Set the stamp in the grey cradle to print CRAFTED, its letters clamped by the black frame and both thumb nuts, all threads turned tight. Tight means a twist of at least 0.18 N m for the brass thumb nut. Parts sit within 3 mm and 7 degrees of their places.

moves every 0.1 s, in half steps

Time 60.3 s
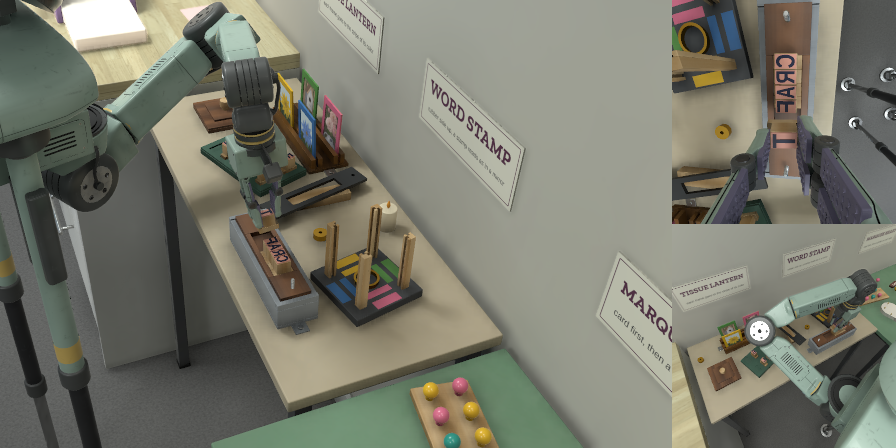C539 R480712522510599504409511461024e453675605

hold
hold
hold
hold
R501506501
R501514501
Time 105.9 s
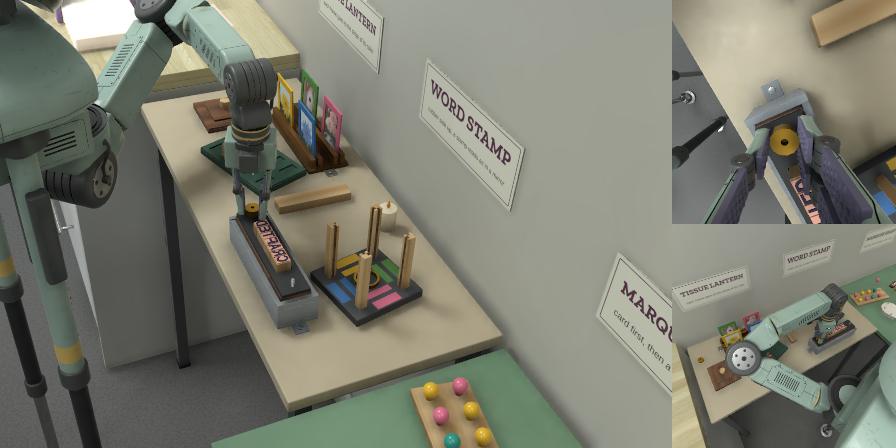C539 R474724541500600500600500497025e429672619

hold
hold
hold
R500500500500514500500
R500500500500540500500
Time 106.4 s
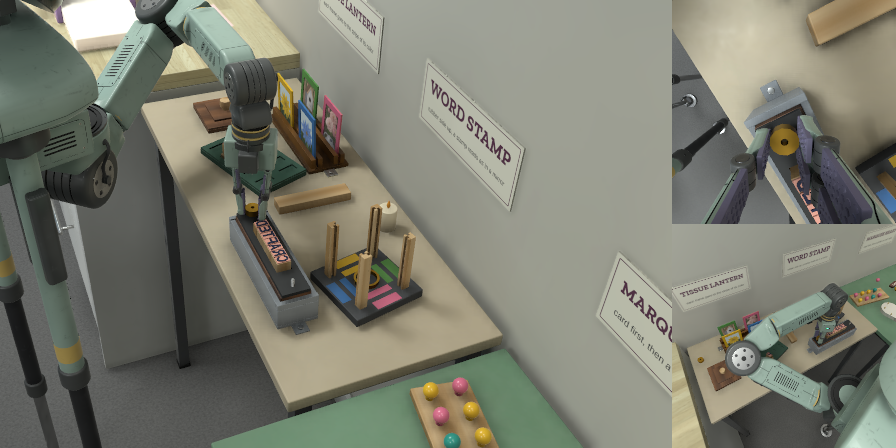C539 R474724541500600500599500490024e429672619

R500500500500572500500e531548509
R500500500500596500500
R500500500500610500500e535554505
R500500500500612500500e521530502
R500500500500616500500e507510502
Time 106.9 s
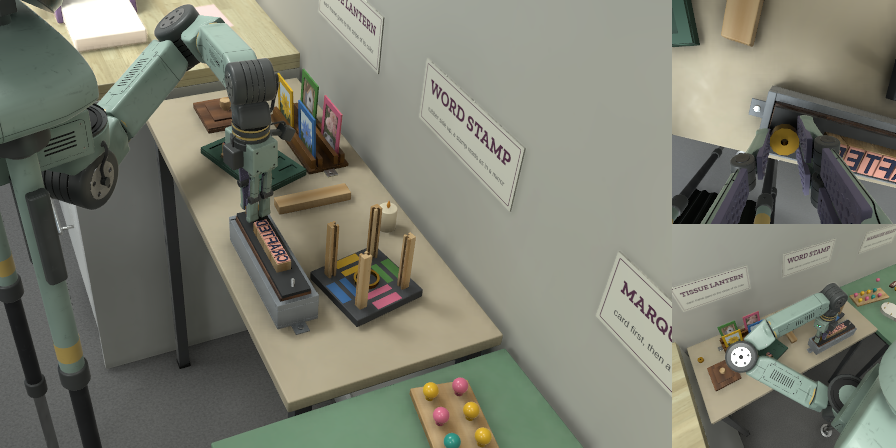C539 R474724541500600500554500416024e437684620

R500500500500616500500e497496500
R501500499500618500500e497496500
R501500499500614500500e503500497
R501500499500616500500e501500499
R501500499500616500500e506506500
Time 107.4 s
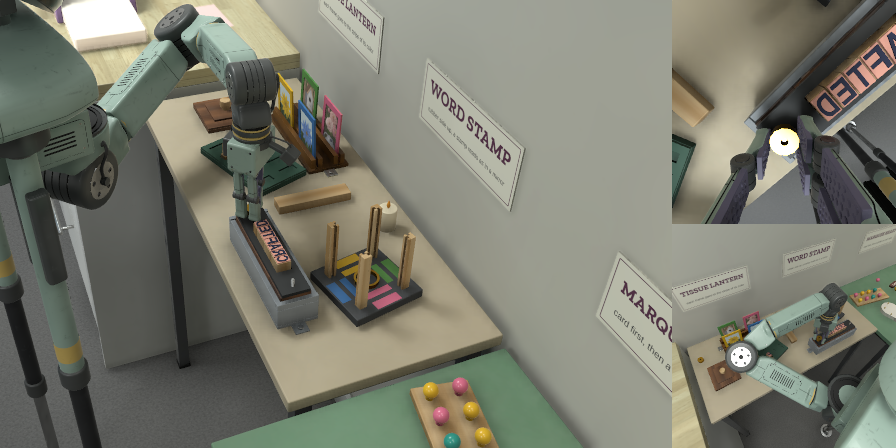C539 R474724541500600500454500411024e437684620

R501500499500616500500e504506502
R500500497500616500500e504502499
R500500497500616500500e499496499
R500500497500616500500e500498500
R500500497500616500500e501502501
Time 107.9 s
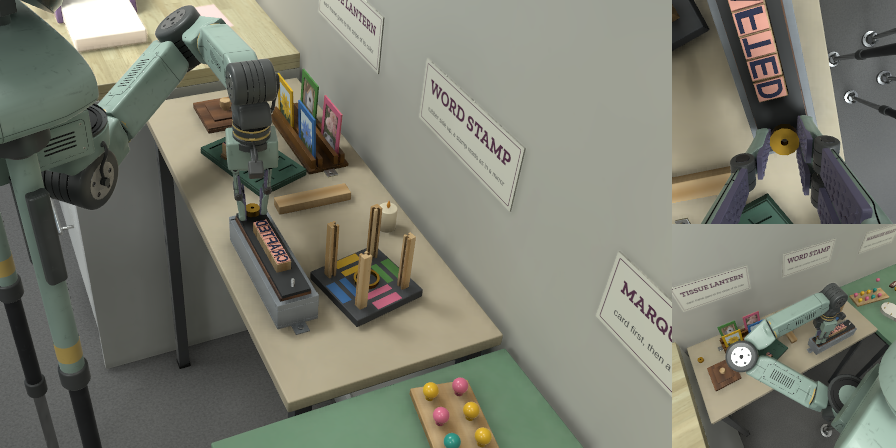C539 R474724541500600500400500494024e437684620

R500500497500616500500e500500503
R500500497500618500500e499494499
R501500499500616500500e497494500
R501500499500616500500e501500499
R500500500500618500500e500502500
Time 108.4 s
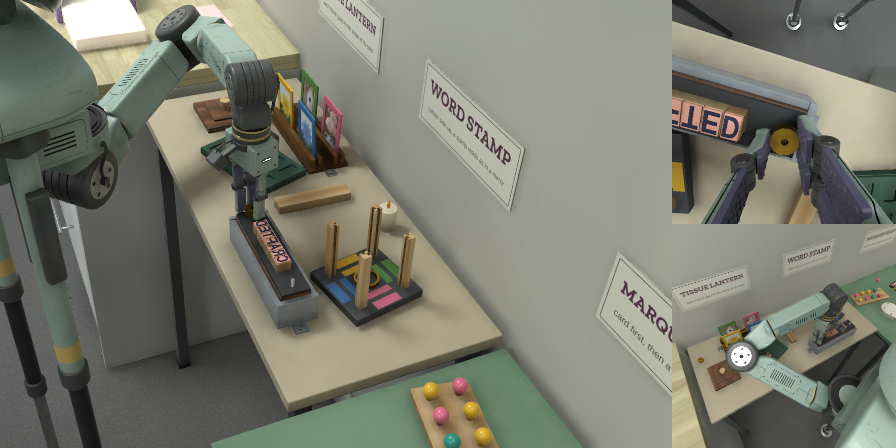C539 R474724541500600501444500583024e437684620

R499500499500618500500e497496500
R499500499500616500500e499496499
R499500499500616500500e501502501
R500500500500618500500e500502500
R500500500500604500500e508516500
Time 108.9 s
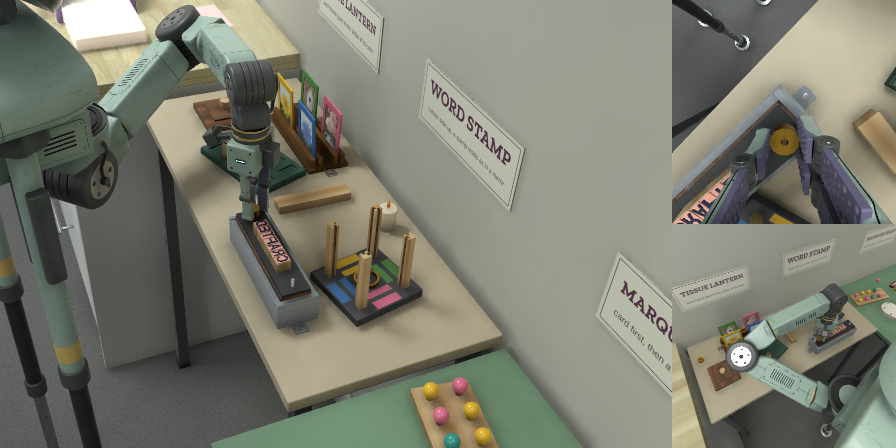C539 R474724540500600500535500594024e437684620

R500500500500588500500
R500500500500560500500
R500500500500528500500
R500500500500508500500
hold
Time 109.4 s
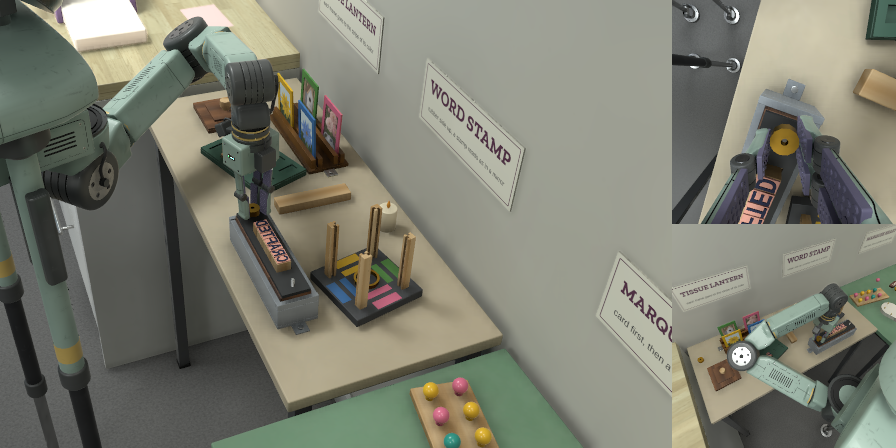C539 R474724541500600500573500569024e441690620

hold
R500500500500500500510
R500500500500500500508
hold
hold
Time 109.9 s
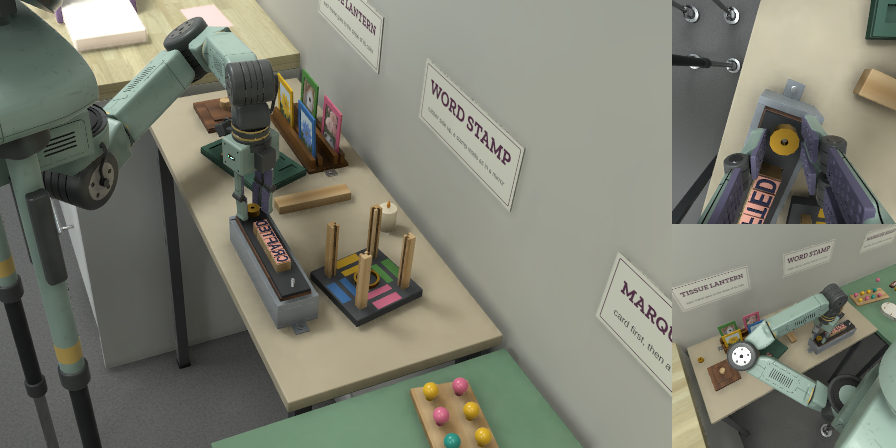C539 R474724541500600500573500569033e441690620

R500500500500484500500
R500500500500458500500
R500500500500428500500e470452500
R500500500500402500500
R500498500500390500500
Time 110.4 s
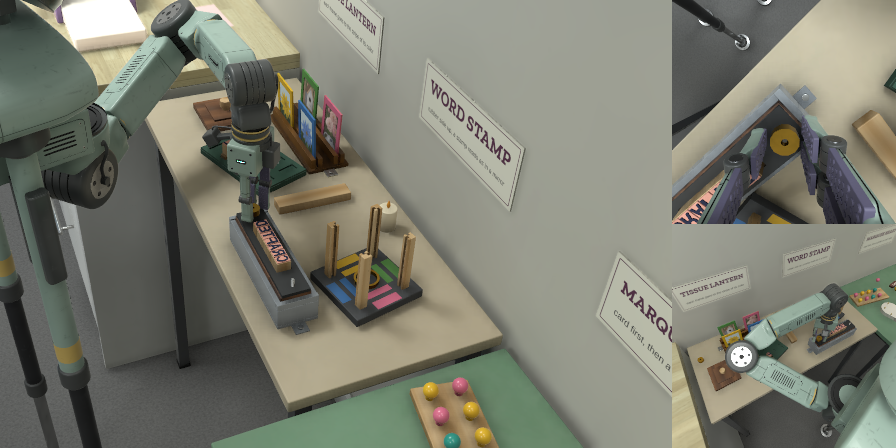C539 R474724540500600501524499597033e435681620

R500498500500386500500e470456495
R500500500499384499500e484480498
R500500500499386499500e493494501
R501500501499384501500e497498500
R501500501499384501500e501506501
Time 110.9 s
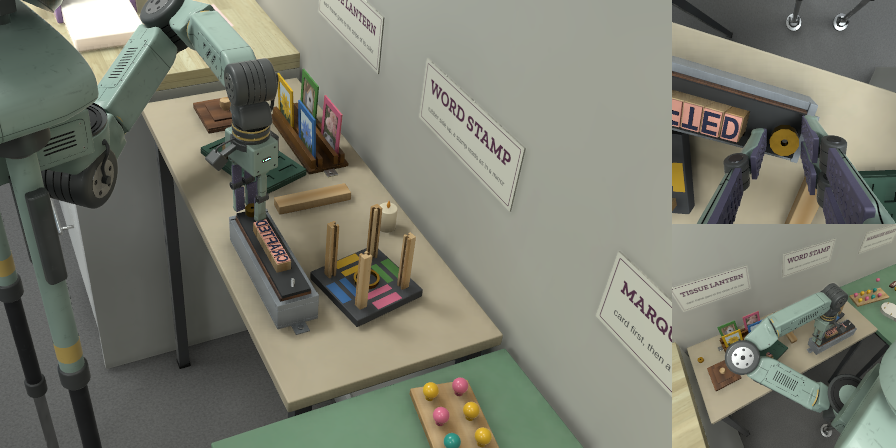C539 R474724541500600500429500570033e431675619

R501500499500384500500e500500500
R500500500500384500500e497496500
R500500500500386500500e500500500
R500500500500386500500e506510503
R500500500500384500500e507512502
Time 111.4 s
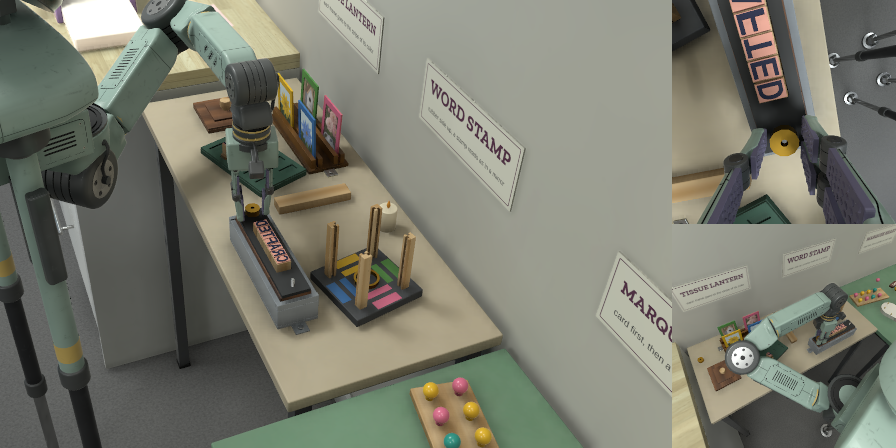C539 R474724541500600500403500474033e431676619

R500500500500386500500e501504501
R500500500500382500500e497496500
R499500501500384500500e497498500
R499500501500384500500e500502500
R500500500500384500500e500500500
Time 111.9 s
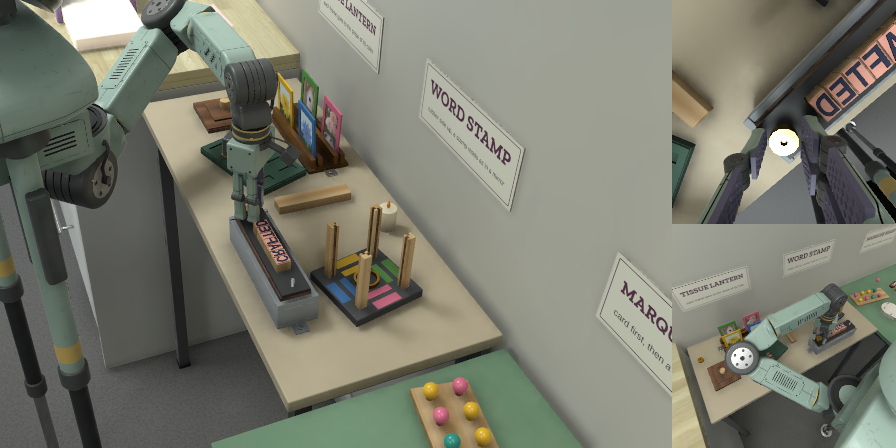C539 R474724541500600500473500404033e431676620

R500500500500382500500e497494497
R500500500500382500500e499496499
R500500500500386500500e501502501
R500500500500386500500e500500500
R500500500500382500500e496494498
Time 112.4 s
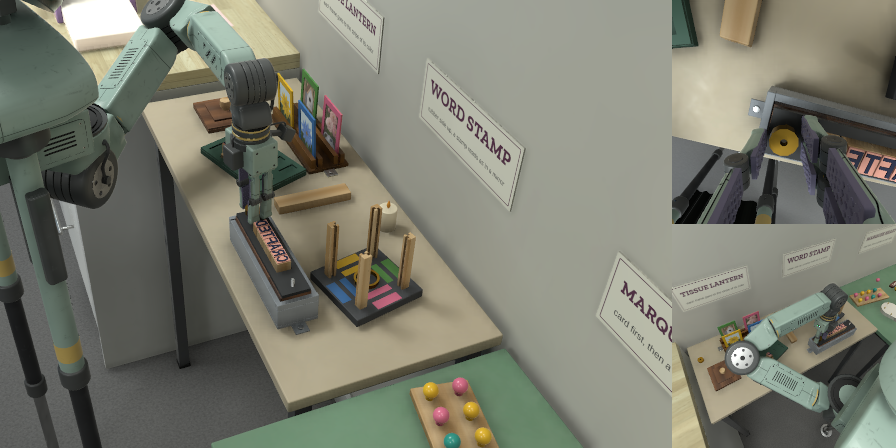C539 R474724541500600500562500421033e431675619

R500500500500382500500e499496499
R500500500500394500500e489482497
R499500499500412500500e492486497
R499500499500440500500e500502500
R500500500500472500500
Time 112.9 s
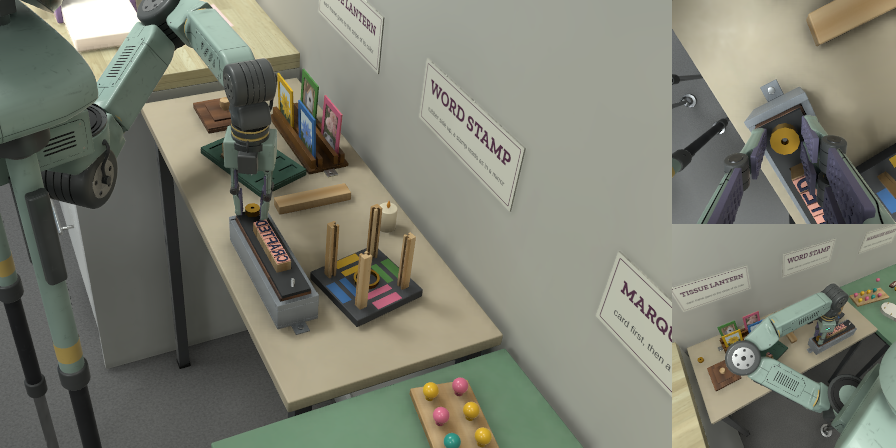C539 R474724540500600500600500497033e430673619

hold
hold
hold
R500500500500500500483
hold
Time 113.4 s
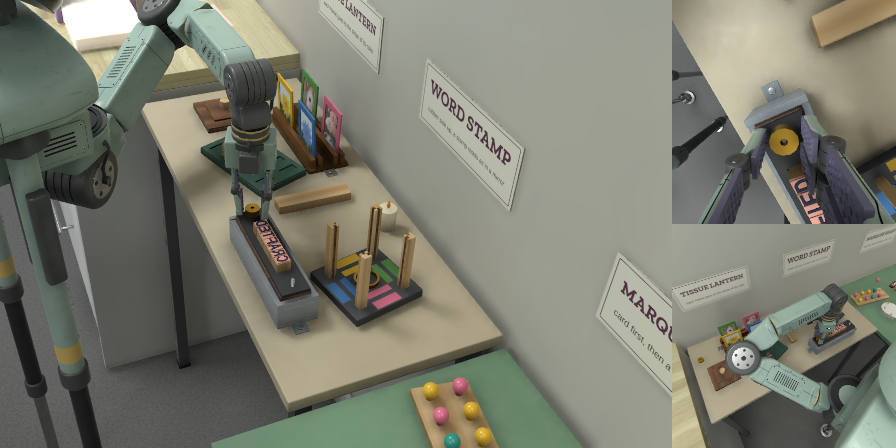C539 R474724541500600500600500498032e430673619

hold
hold
hold
hold
R500500500500516500500
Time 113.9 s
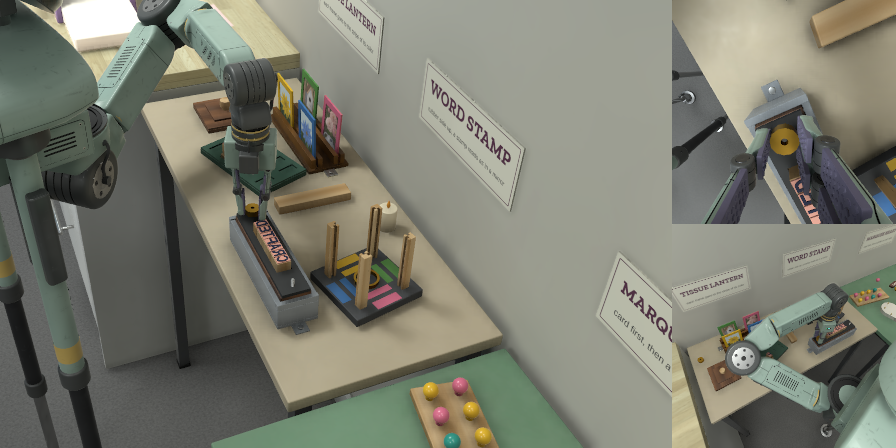C539 R474724541500600500600500497024e430673619

R500500500500542500500
R500500500500570500500e531548509
R500502500500596500500
R500502500500610500500e530544502
R500502500500616500500e511518500
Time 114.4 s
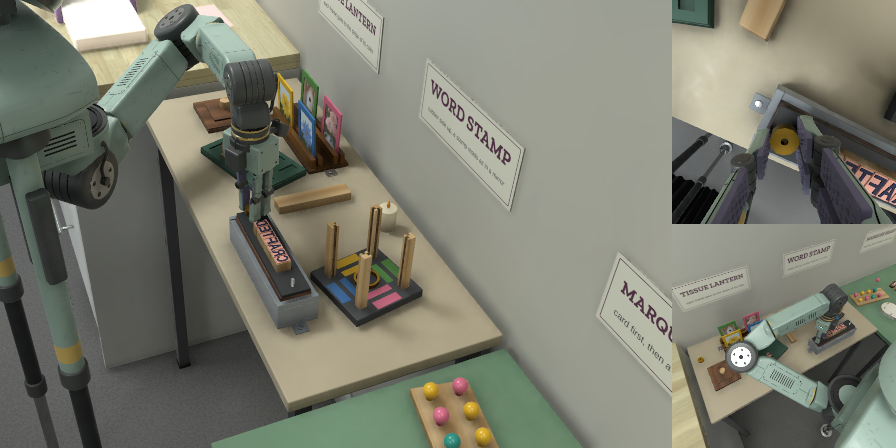C539 R474724541500600500570500429024e437684620

R500502500500614500500e503506500
R501502499500616500500e501500499
R501502499500614500500e499496499
R501502499500616500500e499496499
R501502499500614500500e503504500
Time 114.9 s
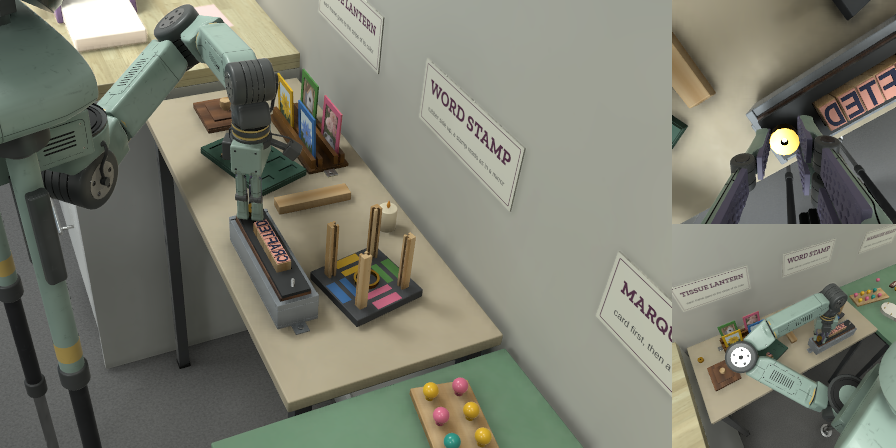C539 R474724541500600500485500401024e437684621

R501502499500618500500e501500499
R501502499500618500500e499494499
R500502497500614500500e499494499
R500502497500616500500e503500497
R500502497500616500500e501500499
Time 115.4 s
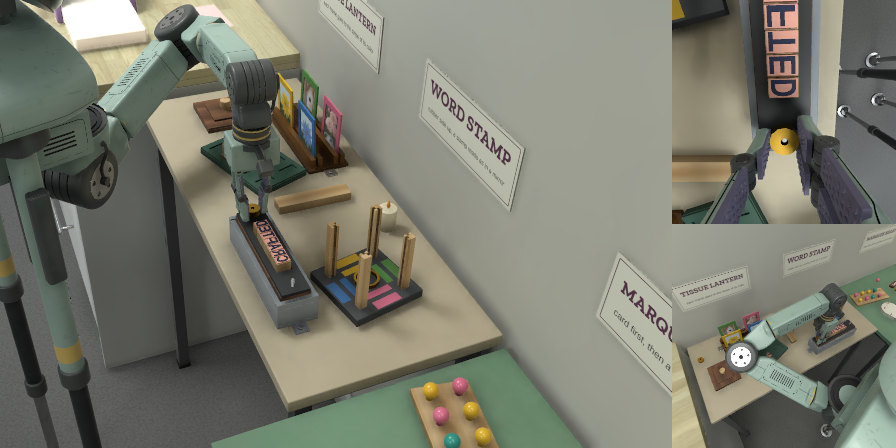C539 R474724541500600500403500474024e437684621

R500502497500618500500e506506500
R500502497500616500500e507508499
R500502497500614500500e503504500
R500502497500614500500e499494499
R499502499500616500500e497494500
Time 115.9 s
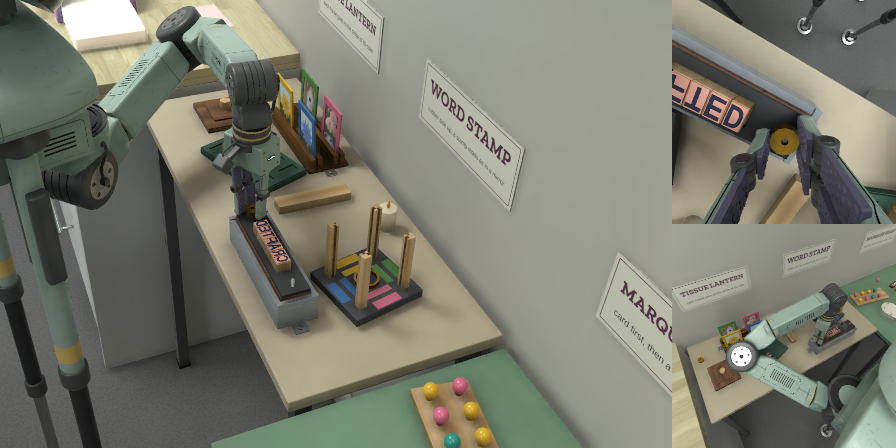C539 R474724541500600500429500570024e437685620

R499502499499618499500e500502500
R499502499500616500500e500500500
R499502499500618500500e497496500
R499502499500614500500e497498500
R500502500500614500500e503506500
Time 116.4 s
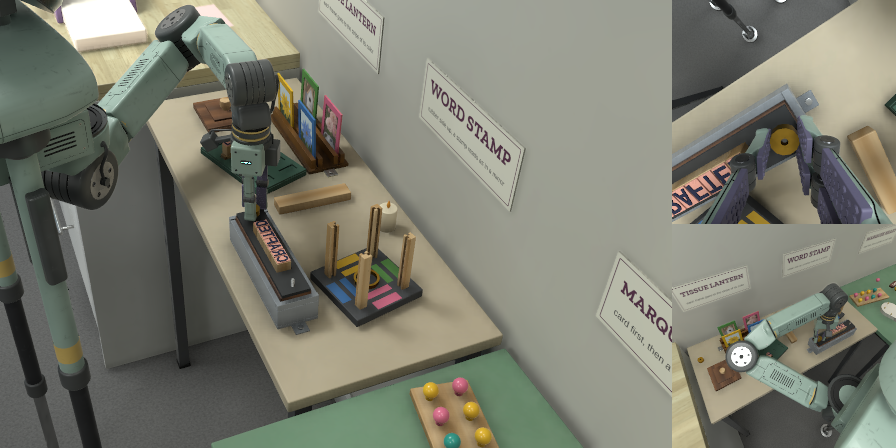C539 R474724541500600500514500599024e437684620

R500502500500606500500
R500502500500588500500e513518499
R500502500500560500500e497496500
R500500500500528500500
R500500500500508500500
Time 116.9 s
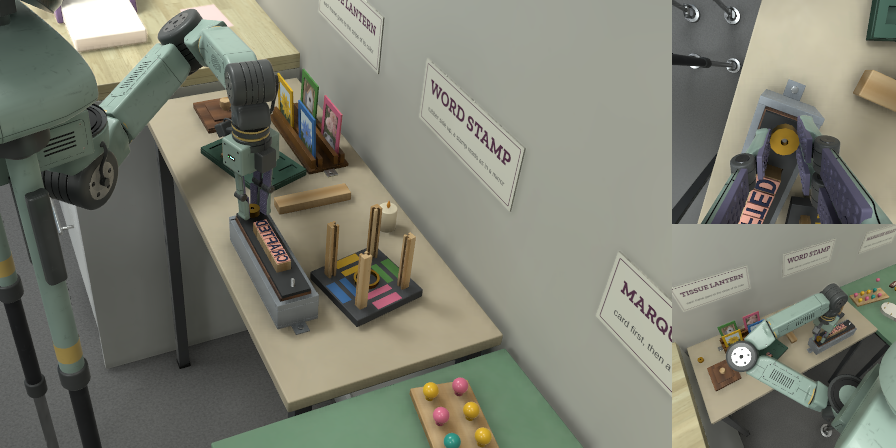C539 R474724541500600500572500569024e438686620

hold
hold
R500500500500500500510
R500500500500500500508
hold
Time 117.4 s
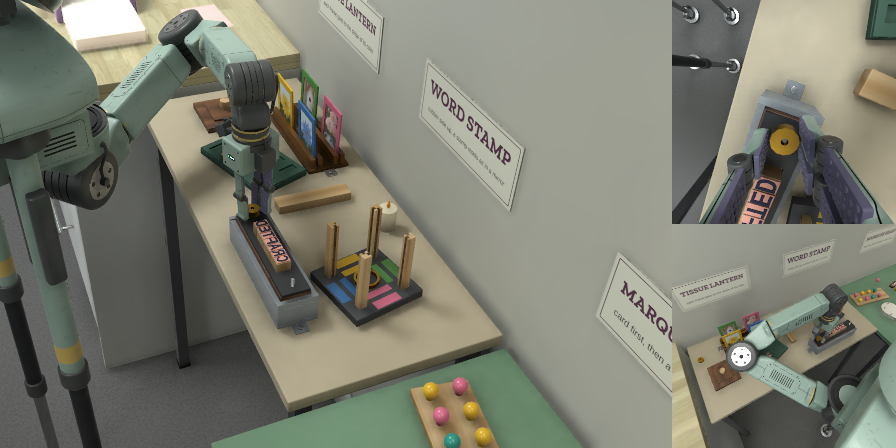C539 R474724541500600500573500569028e438686620

hold
R500500500500484500500
R500500500500458500500
R500500500500428500500e470454498
R500500500500404500500
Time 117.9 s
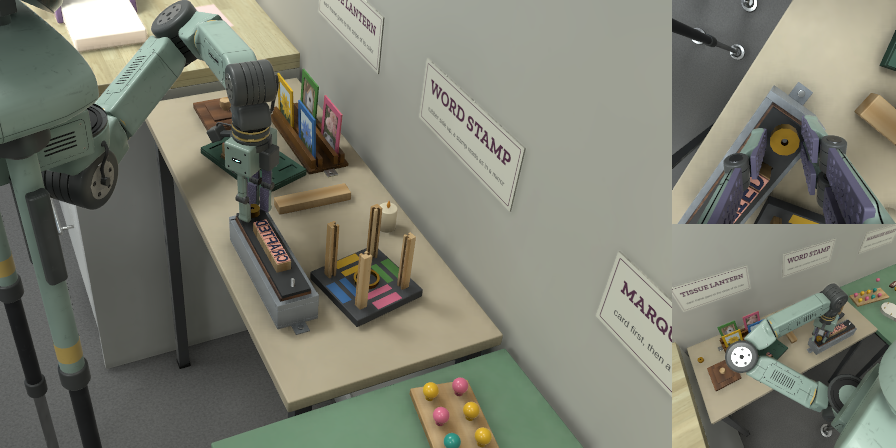C539 R474724541500600500551500586032e436682620

R500500500500388500500e470456495
R500500500499384499500e486480497
R501500499499384499500e494492500
R500500500500384500500e499498501
R500500500499384501500e501504501
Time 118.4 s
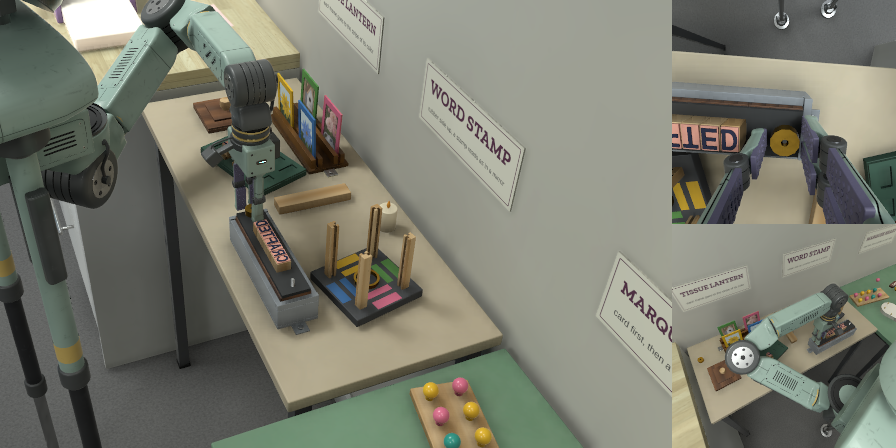C539 R474724541500600500445500584032e431675619

R500500500500384500500e500502500
R500500500500382500500e497496500
R500500500500386500500e497498500
R501500501499384499500e499502501
R501500501500382500500e500502500
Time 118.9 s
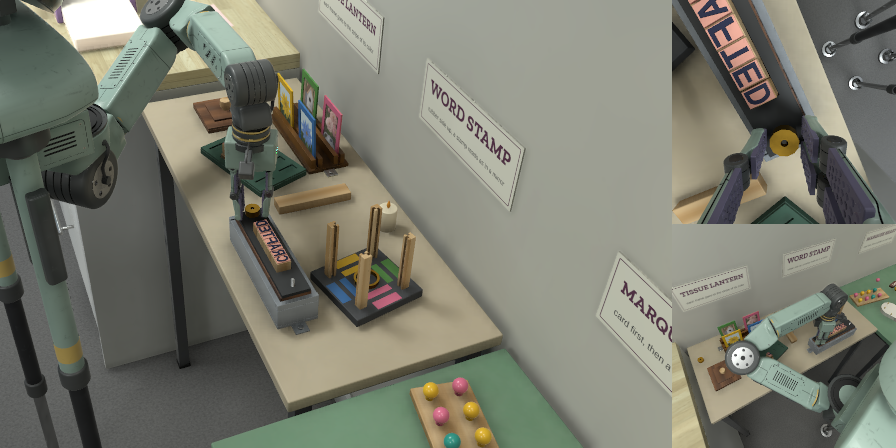C539 R474724541500600500400500494032e431675619

R500498500500384500500e504506502
R500500500500384500500e504506502
R500500500500384500500e501504501
R500500500500384500500e501504501
R500500500500384500500e500500500
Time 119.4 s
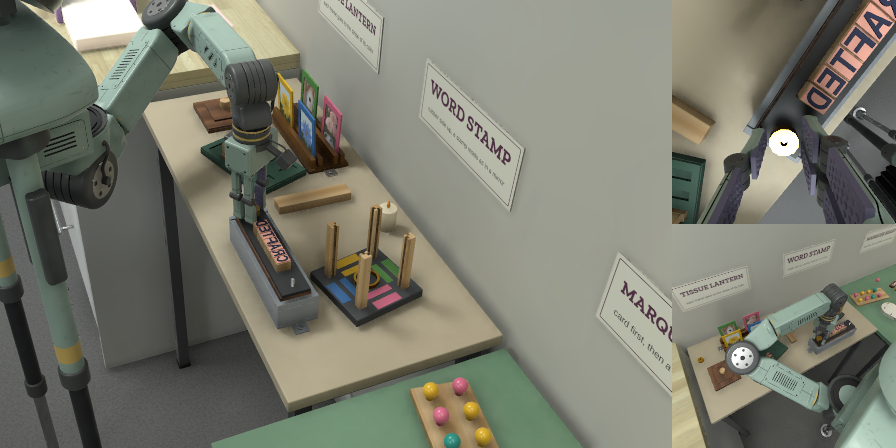C539 R474724541500600500454500411032e432676619

R500500500500384500500e497496500
R499500501500382500500e497496500
R499500501500384500500e501504501
R500500500500384500500e500500500
R499500499500386500500e497494497
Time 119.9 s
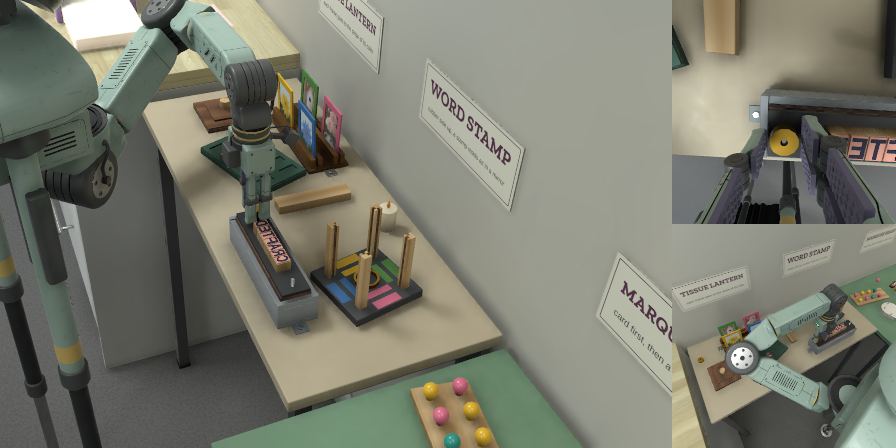C539 R474724541500600500554500416032e431676620

R499500499500386500500e499496499
R500500500500384500500e501502501
R500500500500392500500e496492498
R500500500500410500500
R500500500500438500500
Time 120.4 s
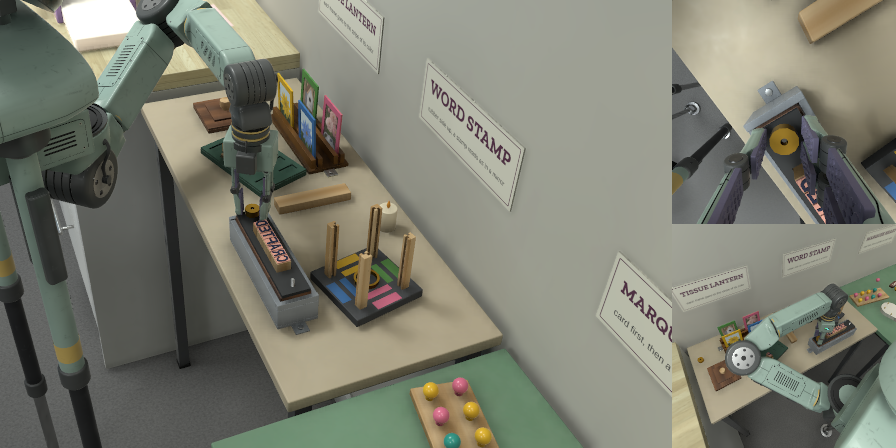C539 R474724541500600500599500486032e429673619

R500500500
R500500500500494500500
hold
R500500500
R500500500500500500483
hold
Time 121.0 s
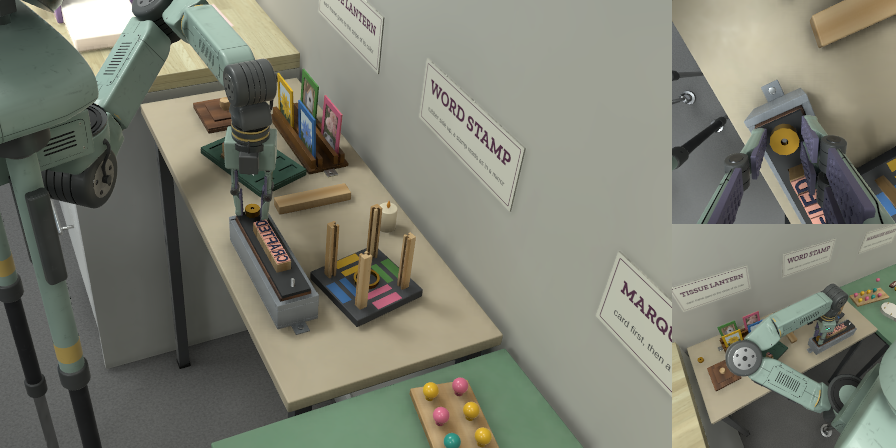C539 R474724541500600500600500498031e428670618

hold
hold
hold
hold
R500500500500516500500
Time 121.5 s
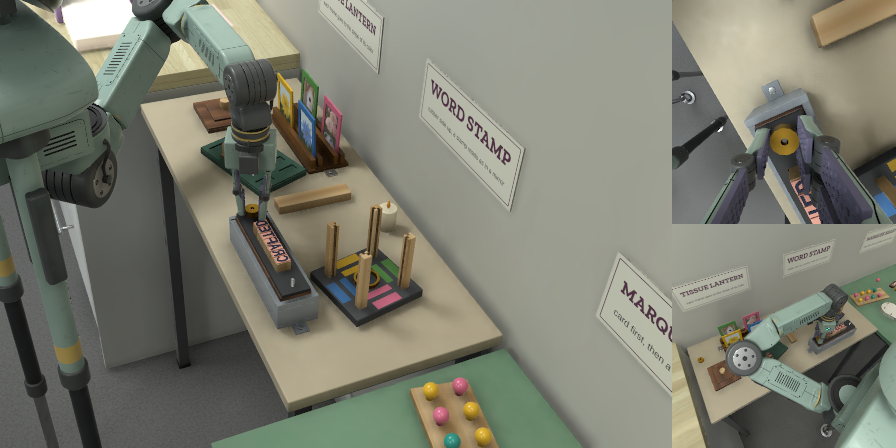C539 R474724541500600500600500498024e428670618

R500500500500542500500e520532509
R500500500500572500500
R500500500500596500500
R501500499500610500500e544568508
R500500500500614500500e530548505
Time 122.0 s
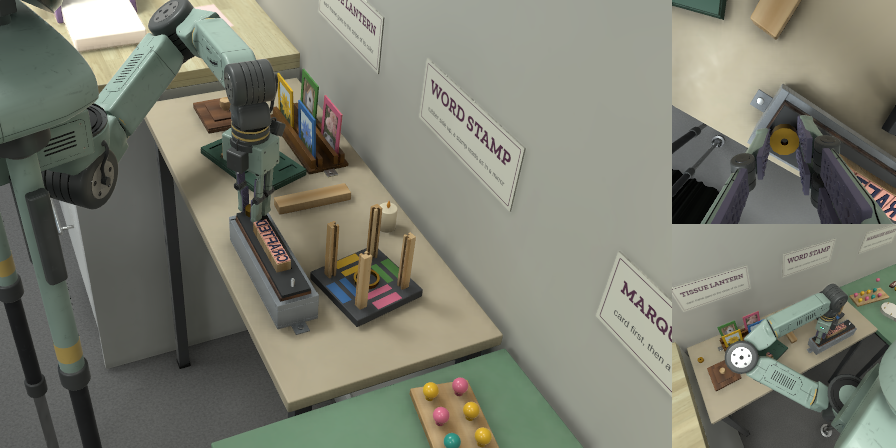C539 R474724541500600500577500436024e436682620

R500500500500616500500e513520502
R500500500500616500500e503504500
R501500499500616500500e500498500
R501500499500616500500e497494500
R501500499500616500500e499496499
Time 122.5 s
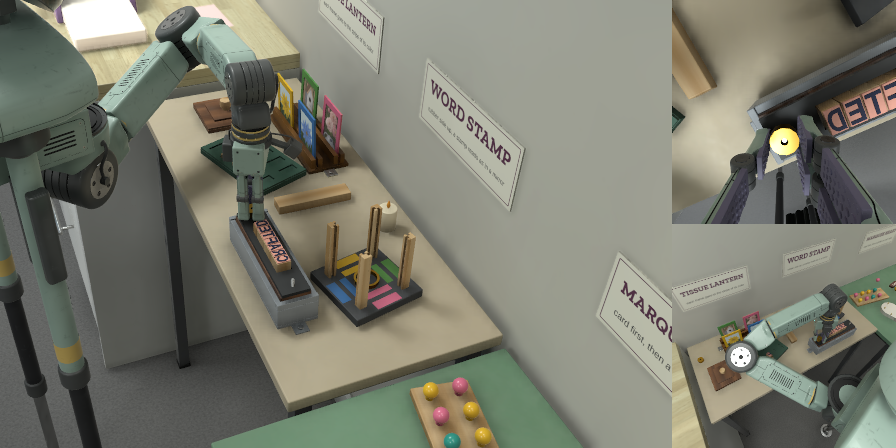C539 R474724541500600500484500401024e437685621

R501500499500616500500e501500499
R501500499500616500500e501500499
R500500497500614500500e499494499
R500500497500616500500e499494499
R500500497500618500500e501498499
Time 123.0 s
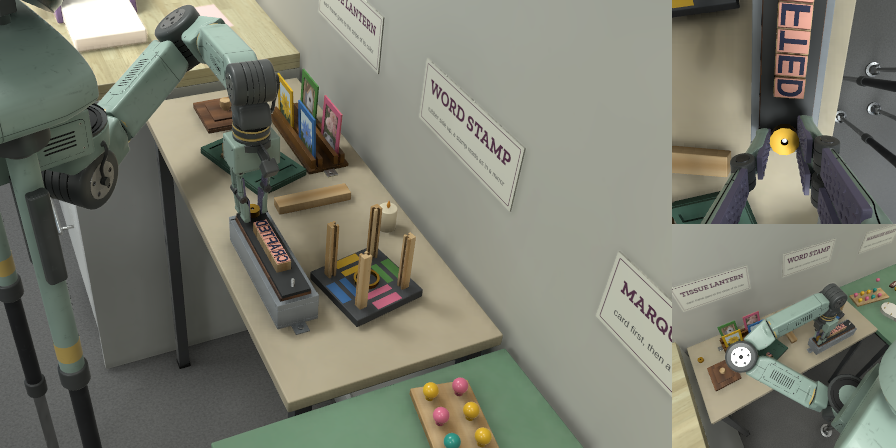C539 R474724541500600500411500454024e437684620

R501500499500616500500e500500500
R501500499500618500500e496494501
R500500497500618500500e506506500
R500500497500616500500e508510500
R500500497500616500500e501502501
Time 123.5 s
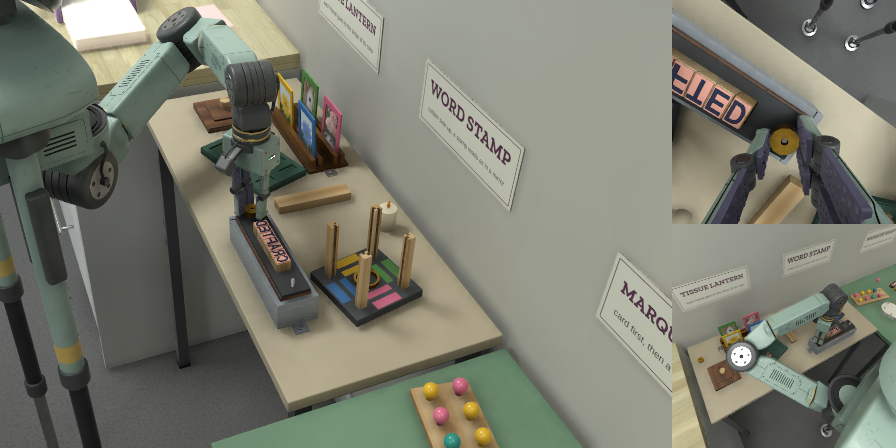C539 R474724541500600500422500563024e438685620

R499500499500614500500e496496501
R499500499500618500500e499500501
R500500500500618500500e499500501
R500500500500618500500e497496500
R500500500500618500500e504508502
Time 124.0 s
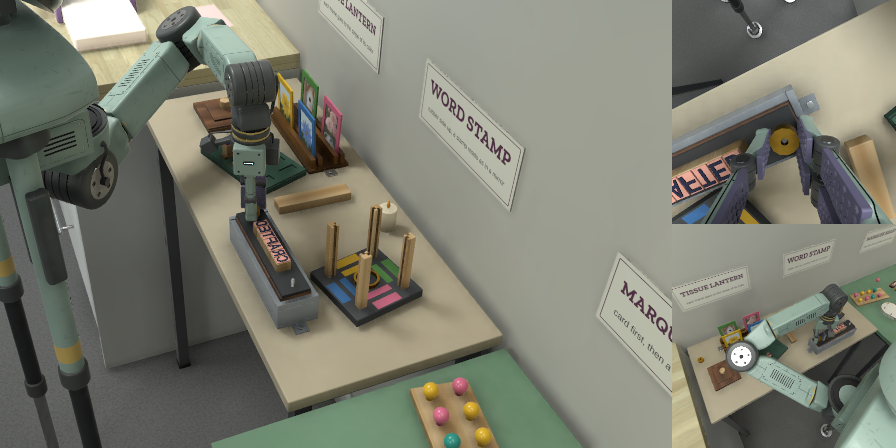C539 R474725541500600500514500599024e437685620

R500500500500606500500e501504501
R500500500500590500500e506510500
R500500500500560500500
R500500500500530500500
hold
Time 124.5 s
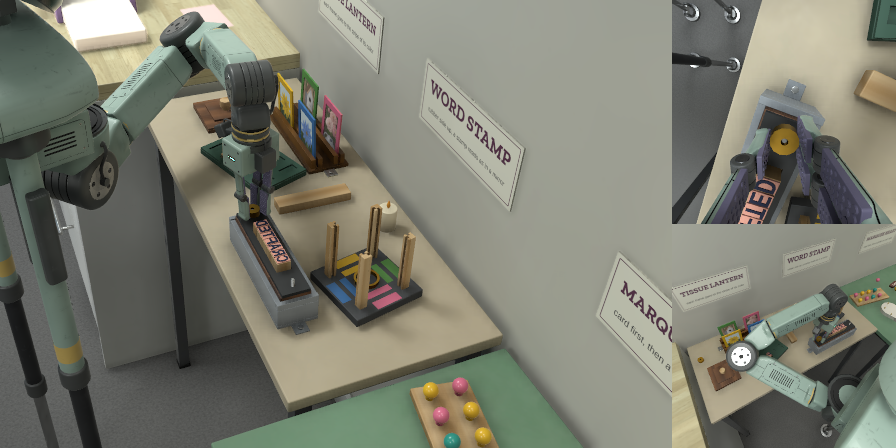C539 R474725541500600500572500570024e439688620

hold
R500500500500500500510
R500500500500500500508
hold
hold
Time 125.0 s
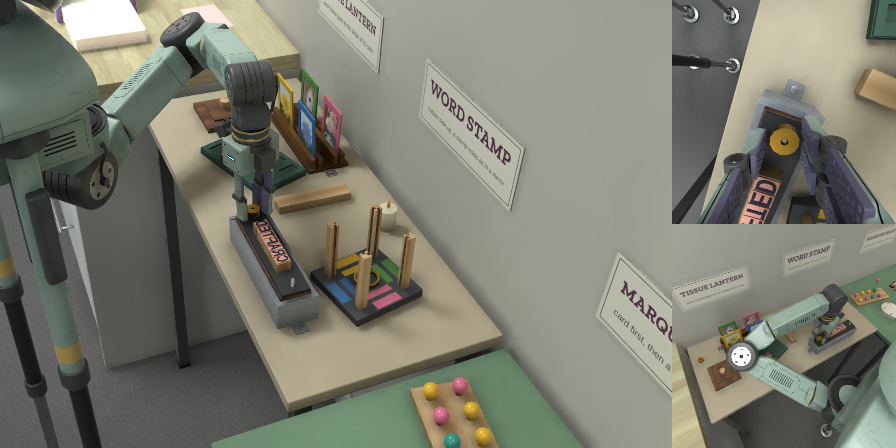C539 R474725541500600500573500569033e439688620

R500500500500494500500
R500500500500472500500
R500500500500444500500
R500500500500416500500e466446496
R500500500500394500500
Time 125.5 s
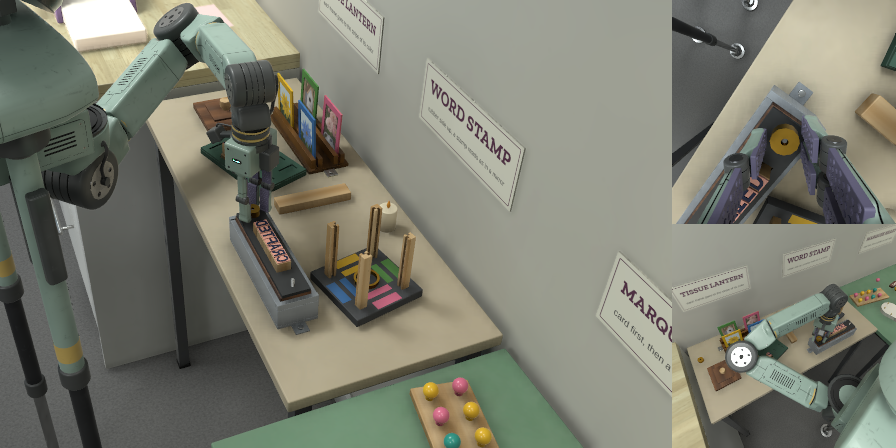C539 R474725540500600500543500591033e435681620

R500500500500388500500e473460495
R500500500500384500500e492488500
R500500500497384500500e497498500
R500498500499386499500e496498501
R500500500500386500500e500502500
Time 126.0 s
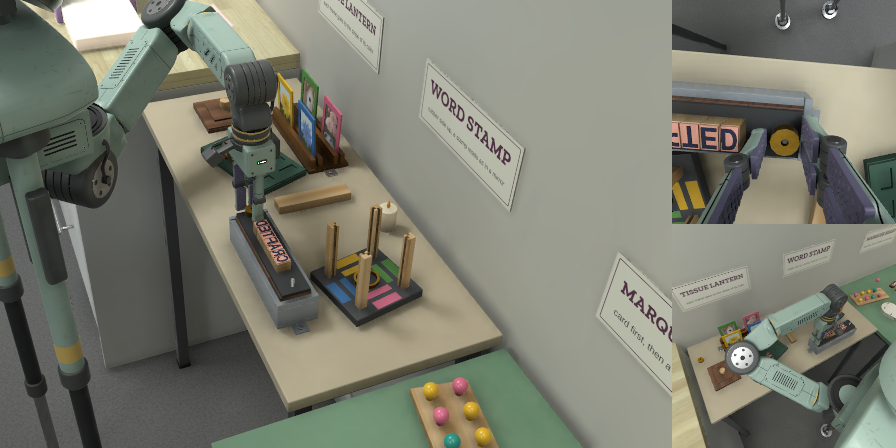C539 R474725541500600500444500583033e431675619

R500500500500386500500e503504500
R501500501500386500500e500498500
R500500500500384500500e497496500
R500500500500384500500e500500500
R500500500500386500500e501504501
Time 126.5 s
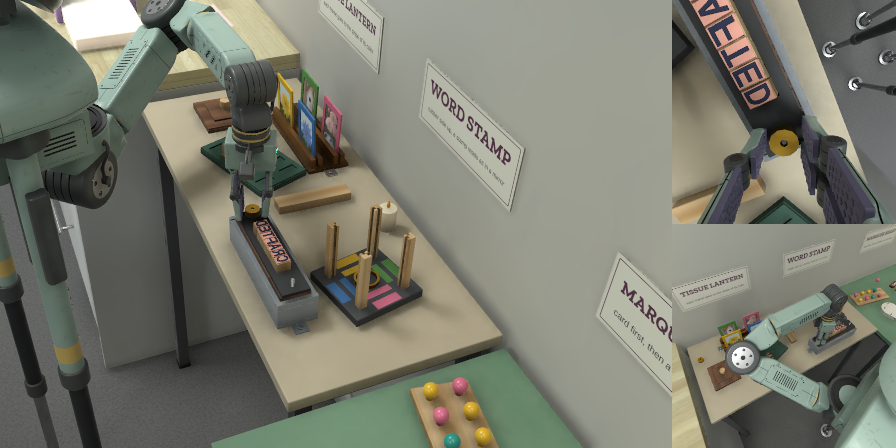C539 R474725541500600500400500493033e431675619

R500500500499386499500e497498500
R500500500500384500500e496496501
R500500500500384500500e500500500
R500500500500384500500e501504501
R500500500500386500500e497496500
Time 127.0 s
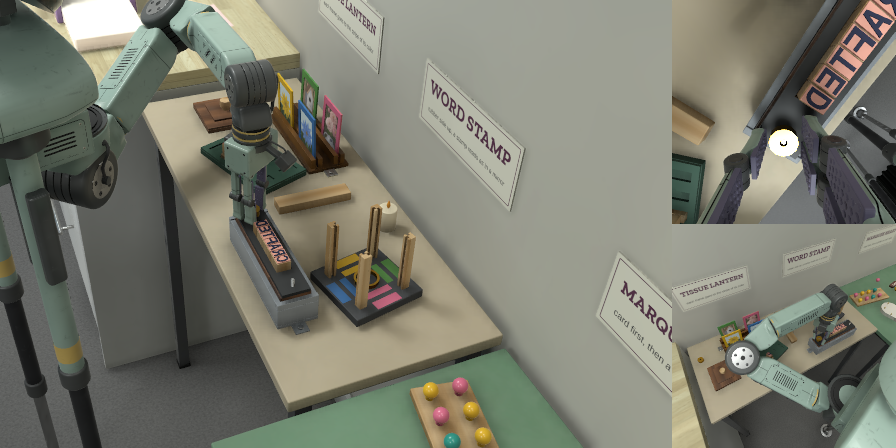C539 R474725541500600500454500411033e431675619

R500500500500384500500e496496501
R500500500500384500500e501502501
R500500500500382500500e506510503
R500500500500384500500e506510503
R500500500500384500500e500500500
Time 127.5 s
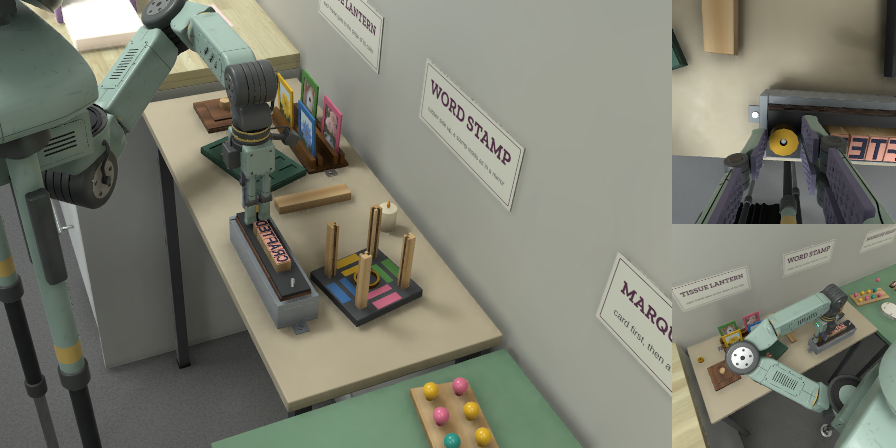C539 R474725541500600500545500410033e432676620

R500500500500384500500e497494500
R500500500500386500500e496492498
R500500500500402500500e496494498
R500500500500424500500
R500500500500456500500
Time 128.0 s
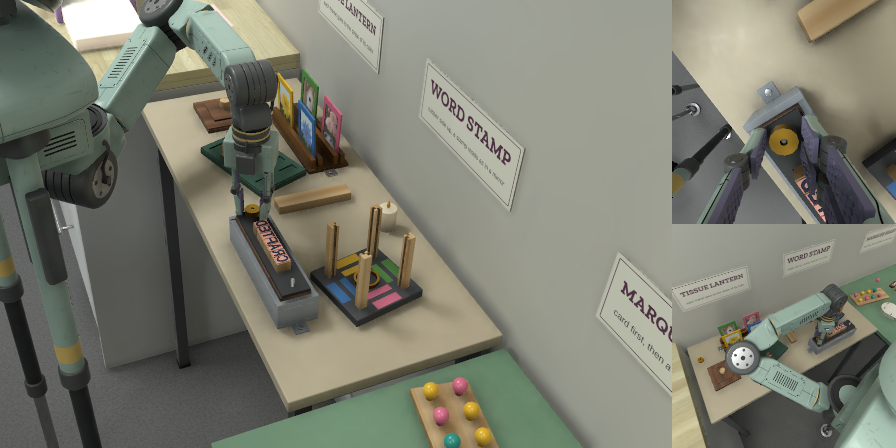C539 R474725541500600500600500490033e430673619

R500500500500484500500
hold
R500500500500500500500
hold
R499500499500500500483
R500500500
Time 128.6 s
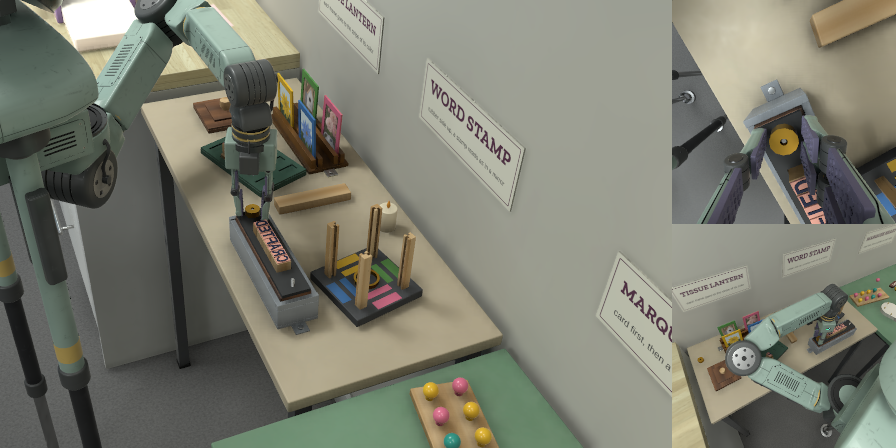C539 R474725541500600500600500498032e429672619

hold
hold
hold
hold
R500500500500504500500
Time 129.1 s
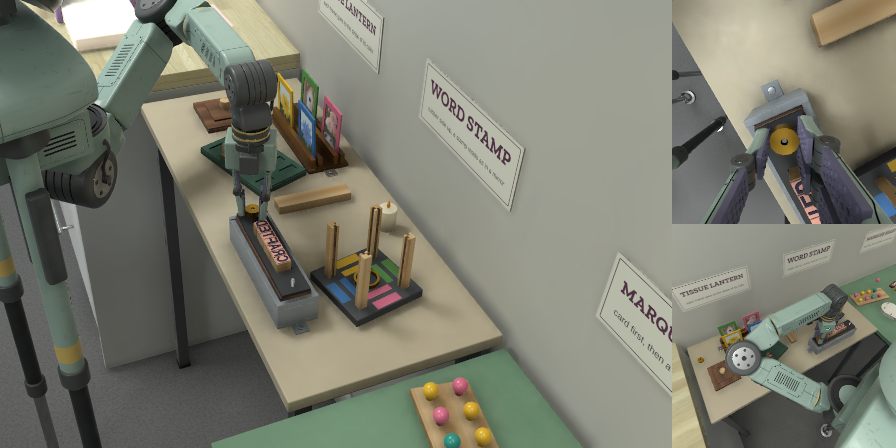C539 R474725541500600500600500498025e429672619

R500500500500528500500e514522506
R500500500500556500500
R500500500500586500500
R500500500500606500500e541564508
R500500500500614500500e528544504
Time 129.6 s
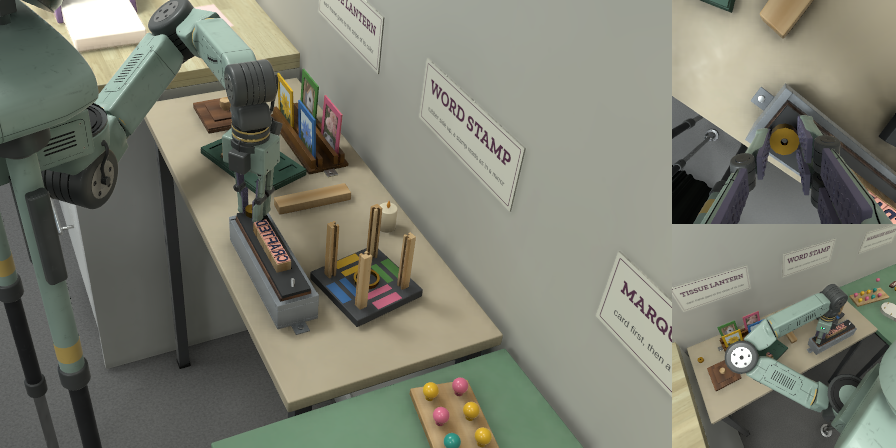C539 R474725541500600500583500444025e435682620

R500500500500614500500e508514500
R500500500500614500500e500502500
R500500500500614500500e501500499
R501500499500618500500e499494499
R501500499500616500500e506506500
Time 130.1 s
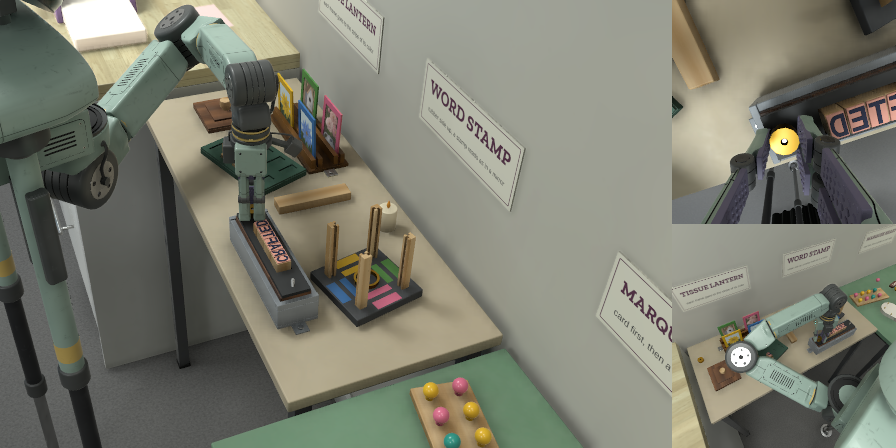C539 R474725541500600500504500400025e436684621

R501500499500616500500e507508499
R501500499500616500500e503500497
R501500499500614500500e497496500
R500500497500616500500e500498500
R500500497500618500500e503502500
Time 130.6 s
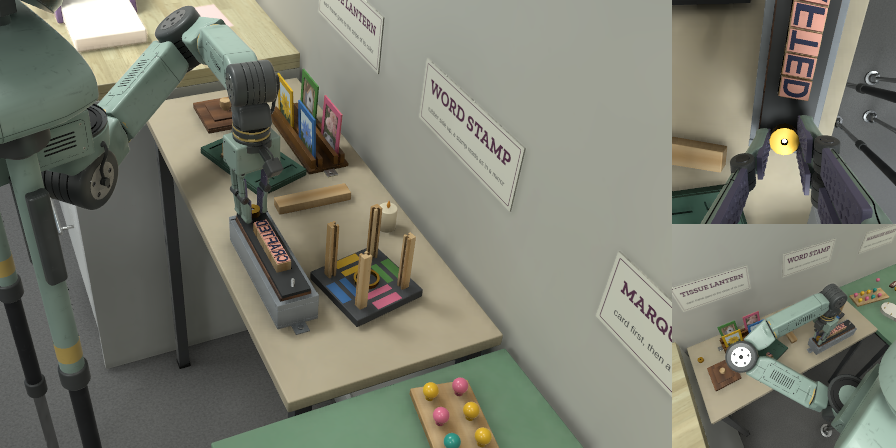C539 R474725541500600500411500455025e437685620

R500500497500614500500e500496500
R500500497500616500500e497494500
R500500497500616500500e499498501
R500500497500616500500e500502503
R500500497500618500500e499498501
